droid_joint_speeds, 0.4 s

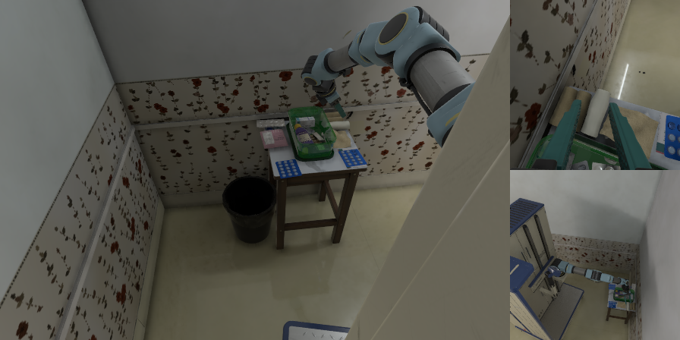R joints 90 82 35 54 -88 58 -53, 232 -899 578, -44 -40 -80, -45 87 -19, 38. Torso joints 516. Camera 394 72 1185, 12 -71 -69, -99 -13 -4

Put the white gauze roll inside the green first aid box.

[-0.05, 0.13, 0.02, -0.26, 0.13, 0.11, 0.02, 0.52, 0.000]
